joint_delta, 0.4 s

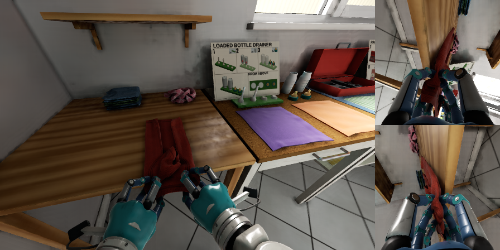R joints -1 23 -67 110 -61 -53 -51, 330 -59 783, 91 27 -32, -41 69 -60, 11, tips 0 -13 121, 10 0 120, 0 11 121, -11 0 121. L joints 1 20 -68 108 -61 -55 -52, 330 38 782, 91 -27 -31, 41 68 61, 10, tips 0 13 121, 11 0 121, 0 -11 121, -11 0 121. Torso joints 470. Base. Head -11 37. Camera 161 -17 1077, 78 -16 -60, -20 -98 0

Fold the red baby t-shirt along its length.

R542506534612761397334489t500501499i498500499m500497498r503500498 L540503535610751403342490t500499499i497500499m500505498r505500498
